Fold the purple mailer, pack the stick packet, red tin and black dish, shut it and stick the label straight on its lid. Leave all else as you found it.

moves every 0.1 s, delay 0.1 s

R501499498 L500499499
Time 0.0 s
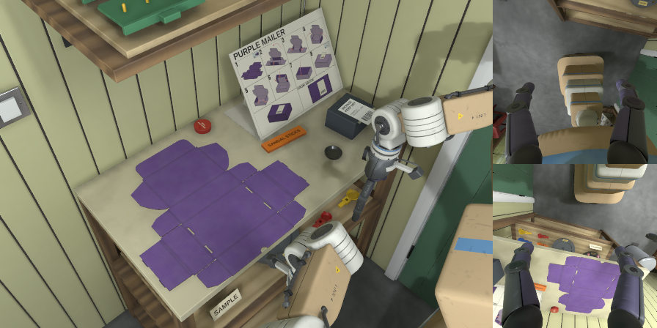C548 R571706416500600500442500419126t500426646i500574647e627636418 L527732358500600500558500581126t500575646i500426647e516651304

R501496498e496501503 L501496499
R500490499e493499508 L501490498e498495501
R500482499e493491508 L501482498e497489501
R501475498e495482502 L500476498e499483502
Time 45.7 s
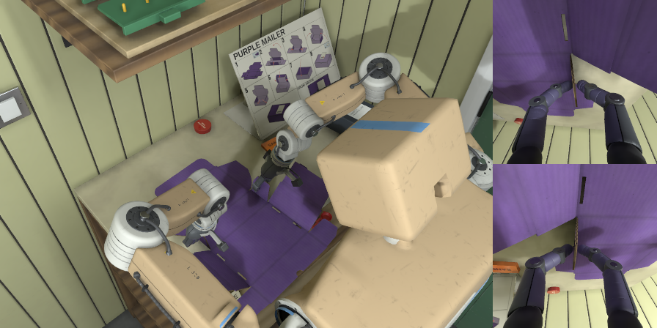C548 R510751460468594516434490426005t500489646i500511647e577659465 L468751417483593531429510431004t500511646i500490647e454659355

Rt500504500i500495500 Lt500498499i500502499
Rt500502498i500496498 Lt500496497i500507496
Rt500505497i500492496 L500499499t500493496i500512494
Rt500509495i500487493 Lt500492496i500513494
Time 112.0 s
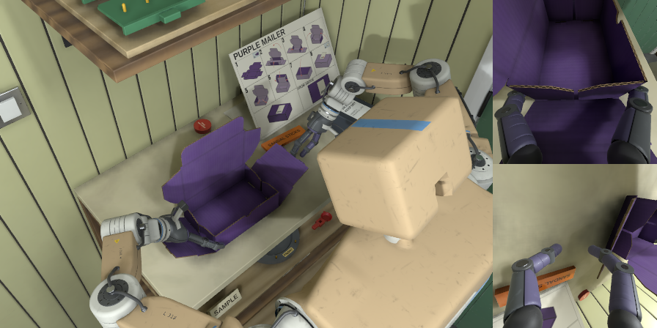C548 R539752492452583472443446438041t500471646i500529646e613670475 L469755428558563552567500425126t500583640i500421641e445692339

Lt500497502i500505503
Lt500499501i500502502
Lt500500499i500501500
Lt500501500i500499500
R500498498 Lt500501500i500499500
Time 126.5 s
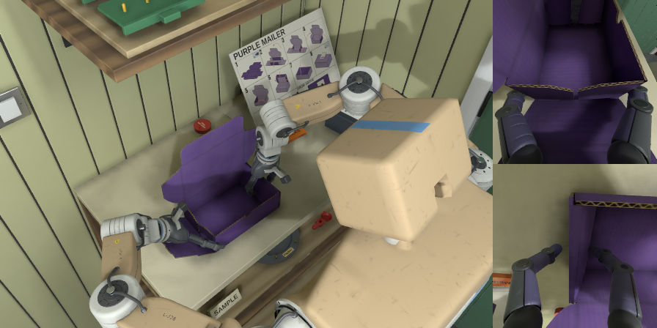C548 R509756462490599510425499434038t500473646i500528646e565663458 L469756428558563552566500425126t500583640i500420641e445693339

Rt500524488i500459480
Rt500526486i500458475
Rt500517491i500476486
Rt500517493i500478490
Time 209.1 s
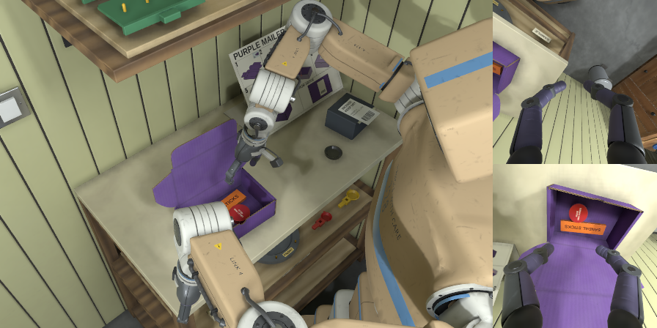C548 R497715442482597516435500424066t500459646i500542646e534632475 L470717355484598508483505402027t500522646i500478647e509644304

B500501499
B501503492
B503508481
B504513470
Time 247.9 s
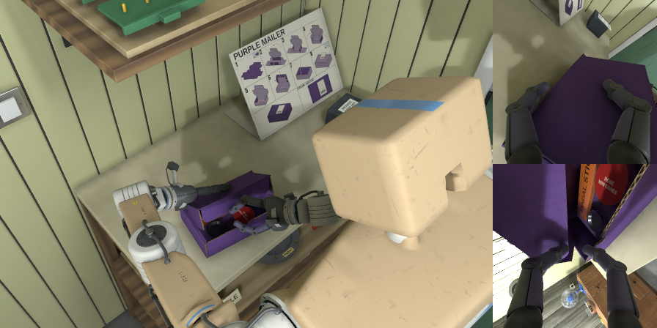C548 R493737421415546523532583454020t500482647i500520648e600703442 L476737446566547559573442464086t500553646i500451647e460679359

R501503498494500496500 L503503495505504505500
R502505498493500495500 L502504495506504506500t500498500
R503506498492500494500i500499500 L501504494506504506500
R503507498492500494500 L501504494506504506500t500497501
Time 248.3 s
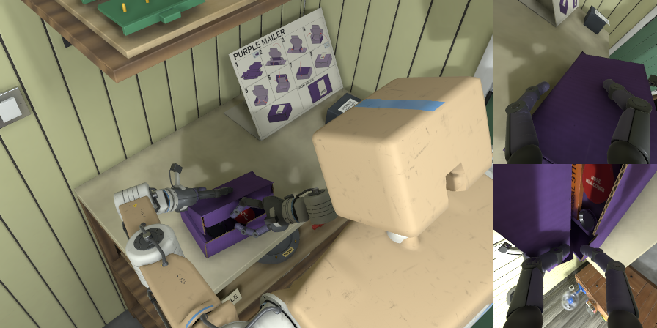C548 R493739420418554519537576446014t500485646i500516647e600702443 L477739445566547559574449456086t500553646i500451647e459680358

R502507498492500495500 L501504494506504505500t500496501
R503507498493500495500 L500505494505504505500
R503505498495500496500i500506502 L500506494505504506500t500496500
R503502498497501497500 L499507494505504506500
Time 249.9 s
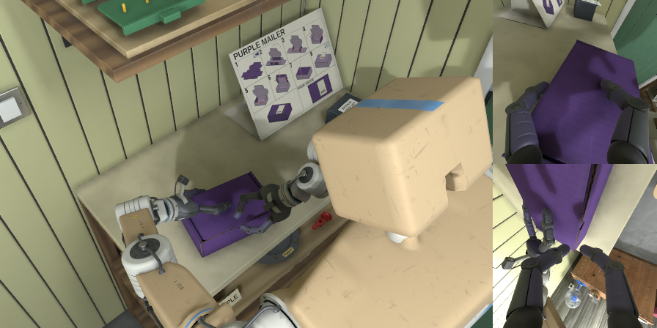C548 R496734417430571502549551429015t500484646i500515647e591696445 L476744443566547559573477436083t500550646i500450647e457683355

hold
R496503499499504498500
R492507499497507496500 Lt500500501
R491510499497506495500 Lt500501501
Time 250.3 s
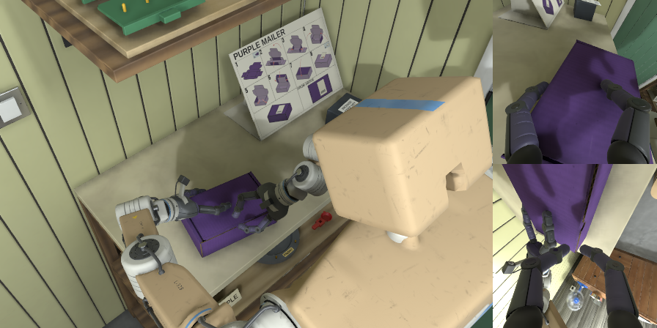C548 R495735417432573503548548426015t500484646i500515647e588695445 L477745442566547559573477436083t500549645i500450647e457683354

R494511500497504496500
R498511500498503498500
R501511499498501499500
R501511499499500499500
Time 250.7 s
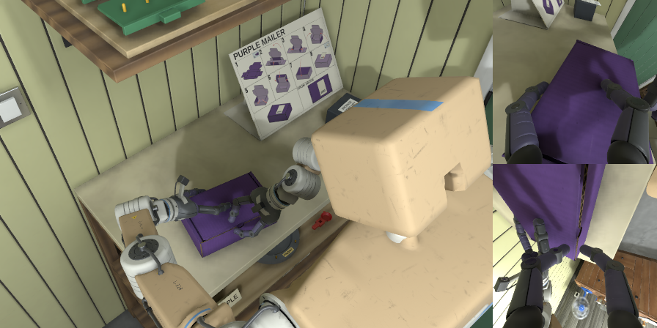C548 R492740417436577504546542422015t500484646i500515647e584695443 L476745442566547559573477436083t500550646i500450647e457683354

R501510499499500499500 L501499497
R501508499 Lt500501500
R501506499
hold
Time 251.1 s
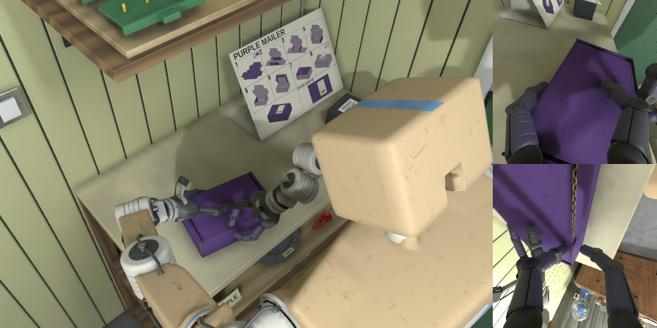C548 R492744418437577503546541421015t500484646i500515647e585697442 L476745442566547559573477436084t500551646i500450647e457683354

Rt500501501
hold
Rt500502501
Rt500502500
hold
R501500499t500496500i500505500 L500496498
R502491497500500500500t500494500i500506500 L494487498499500499500
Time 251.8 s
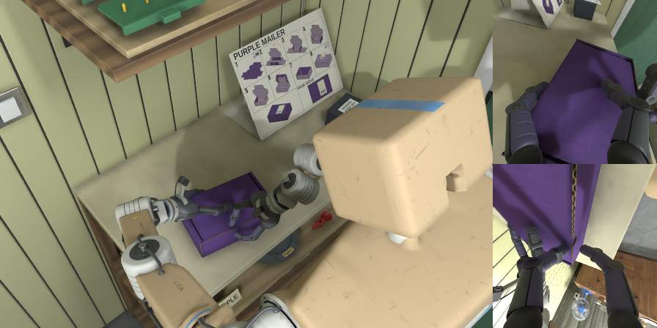C548 R492744418436577503546541421015t500484646i500515647e585698442 L476745442566547559573478436084t500551646i500450647e457683354

R503479497502500501500t500494500 L488478498498499499500
R507471500504500502500t500497500 L485472495499498501500
R513470505507501502500 L484471490500497504500
R526471516511502502500t500501500e505468521 L480471486500495510500
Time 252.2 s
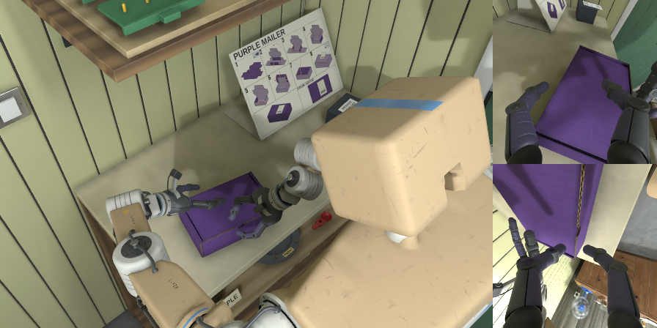C548 R494738417435576505545544423027t500478646i500521647e584695443 L471738442565548559574476437084t500551646i500450647e453679353

R539473525515503502500e513452530 L479472484501493516500e464491460
R543478528515504502500e517449528 L482475485501493518500
R539482526512504501500e514454520 L486479488502493515500
R524489516507502500500e509471511 L492488493501496509500
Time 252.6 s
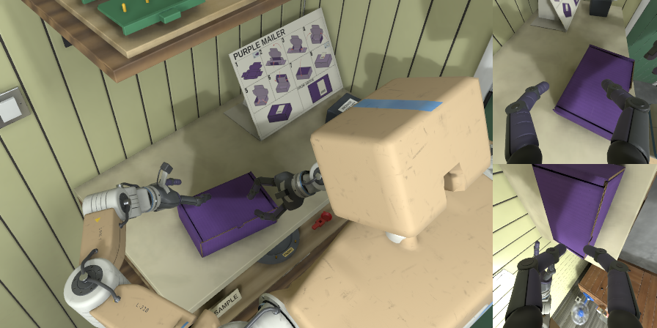C548 R507727427432570522540560431026t500478646i500521647e588679453 L462727437548559565583493445084t500551646i500450647e438675337

R509495506 L498496497
hold
hold
hold
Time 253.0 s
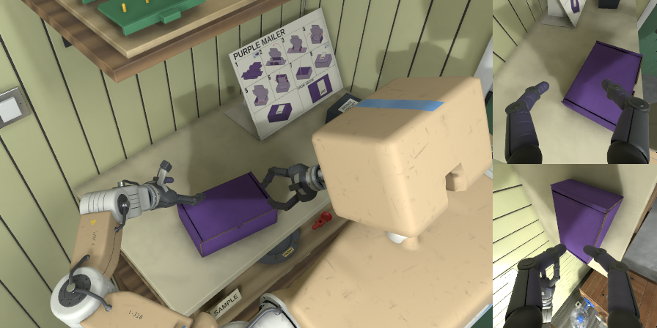C548 R513725432433569527539564434026t500478646i500521647e591671456 L459725435541562567585500448084t500551646i500450647e436674333

hold
hold
L503499499
R501498498
hold
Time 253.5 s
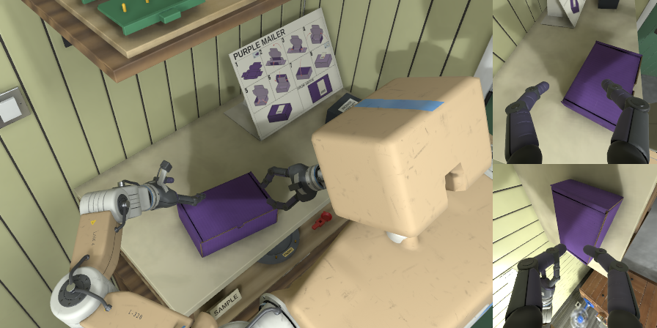C548 R513725432433569527539564434026t500478646i500521647e591671456 L459725435541562567585500448084t500551646i500450647e436674333

hold
B499500499
B491497497
B477492494
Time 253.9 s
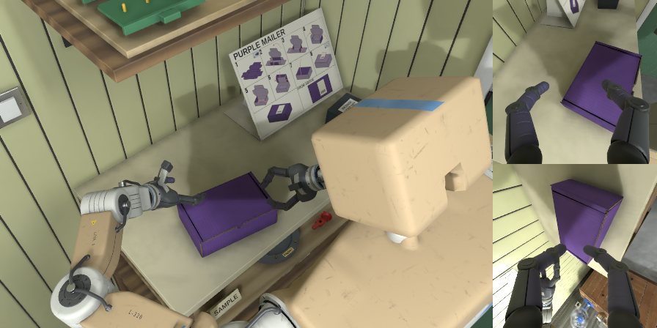C548 R513725431433569527539564434026t500478646i500521647e591671455 L460725435541562567585500448084t500551646i500450647e436674333

B463488491
B458487490
B461488490
B472491493
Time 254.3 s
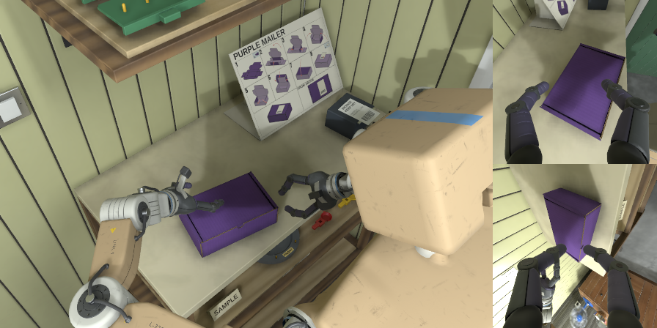C548 R527724424433569529537564433026t500478646i500521647e604671447 L474724429543562566584500446084t500551646i500450647e447674327

hold
L496501502
hold
hold
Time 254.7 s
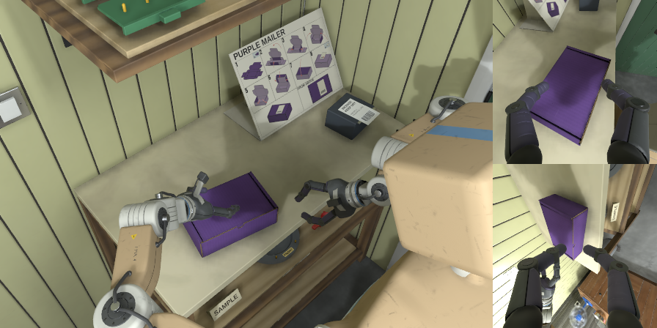C548 R534725421434569529537564432026t500478646i500521647e612671442 L481725427544562565583500445084t500551646i500450647e454674326

hold
hold
hold
hold
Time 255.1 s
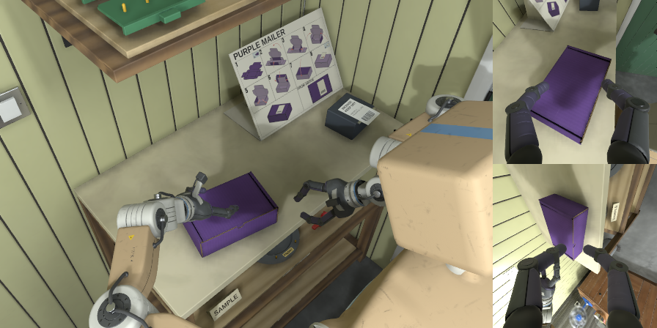C548 R534724421434569530537564432026t500478646i500521647e612671442 L481725426544562566583500445084t500551646i500450647e453674325

R501499499 L501500499
R501505498e502515499 L501505499e506518504
R501513498e502529498 L501513499e509535505
R501520499e502537497 L502521498e511543506
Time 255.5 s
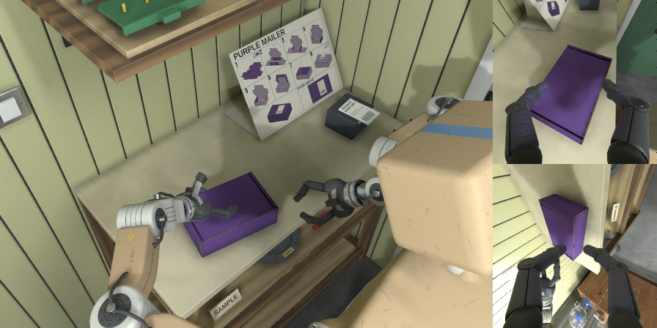C548 R534726421434569529537564432026t500478646i500521647e612673442 L480726427544562566583500445084t500551646i500450647e454677325

R501522499e502536497 L501522499e511540507
R501519499e500530498 L501519499e510535507
R501513499e498519500 L501513499e509527507
R501504498 Le508516507
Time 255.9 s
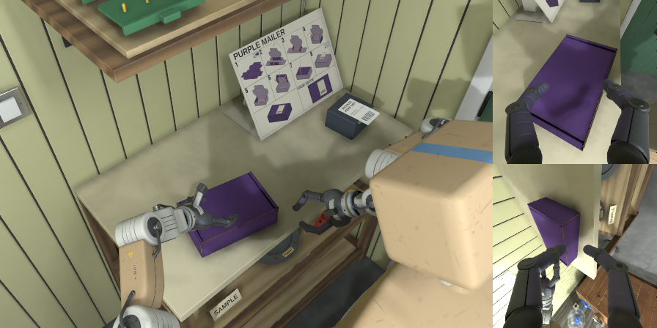C548 R534735421434569529537564432026t500478646i500521647e612687441 L480735426544562566583500445084t500551646i500450647e458695327

hold
hold
hold
hold
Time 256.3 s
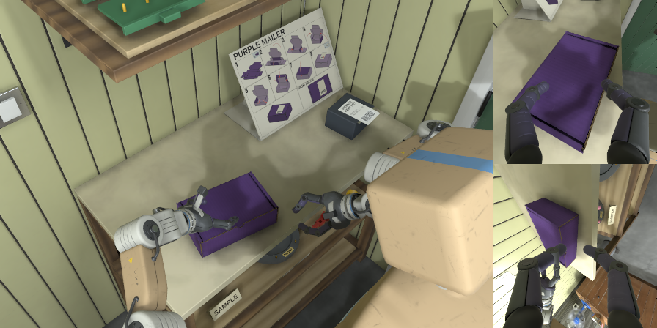C548 R534736421434569529537564432026t500478646i500521647e611689441 L480737426544562565583500445084t500551646i500450647e460699328

R509497508501500500500e518493506 L499498500t500495500i500505500
R518496518502500499500e533486510 L496496500
R526494527503499499500e549485509 L494495501i500505500
R530493531503499498500e557491505 L493494501t500498500i500505500
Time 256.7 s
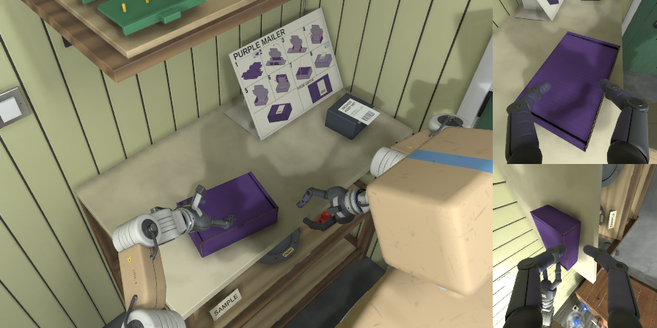C548 R538736426435569531537565434026t500478646i500521647e618686443 L479736427544562565583500445076t500547646i500454647e460698328

R533492535504499498500e563499498 L492494501i500505500
R535492538504499498500e565501492 L490493501500499500500t500498500i500505500
R539492542505499498500e565496486 L489494501t500503500i500505500
R541491545505499498500 L488493502i500505500
